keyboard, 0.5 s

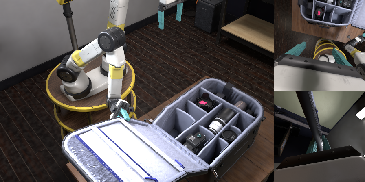R -88 983 881, 30 -34 -89, 50 -74 45, 22. L 140 716 1300, 0 100 0, -77 0 -63, 110. Camera 1333, -2 67 74, 100 4 0

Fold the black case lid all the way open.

R> a23 f55 s20 i13 l15 x22
